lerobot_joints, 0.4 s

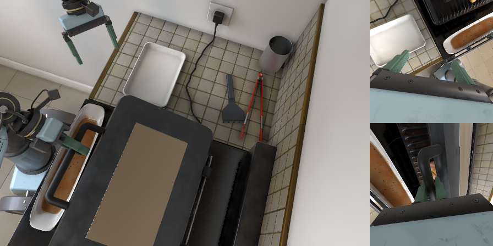R joints 39 36 -60 131 9 -106 -12, 429 -171 162, 67 -18 -72, 69 -20 70, 18. L joints 105 49 -125 122 72 -36 27, 424 130 172, 30 -43 -85, -81 -59 1, 106. Torso joints 451. Camera 646 -389 883, 6 40 -92, 100 4 8
{"right_j1.pos": 38.5, "right_j2.pos": 35.9, "right_j3.pos": -60.4, "right_j4.pos": 130.7, "right_j5.pos": 8.5, "right_j6.pos": -105.8, "right_j7.pos": -12.1, "right_grip.pos": 17, "left_j1.pos": 105.0, "left_j2.pos": 48.7, "left_j3.pos": -124.6, "left_j4.pos": 122.2, "left_j5.pos": 71.5, "left_j6.pos": -35.5, "left_j7.pos": 27.0, "left_grip.pos": 96, "t1.pos": 450.5}

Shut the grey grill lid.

{"right_j1.pos": 37.7, "right_j2.pos": 35.8, "right_j3.pos": -60.6, "right_j4.pos": 129.9, "right_j5.pos": 9.3, "right_j6.pos": -105.0, "right_j7.pos": -11.6, "right_grip.pos": 1, "left_j1.pos": 105.1, "left_j2.pos": 48.7, "left_j3.pos": -124.6, "left_j4.pos": 122.1, "left_j5.pos": 71.7, "left_j6.pos": -35.5, "left_j7.pos": 26.8, "left_grip.pos": 96, "t1.pos": 450.1}
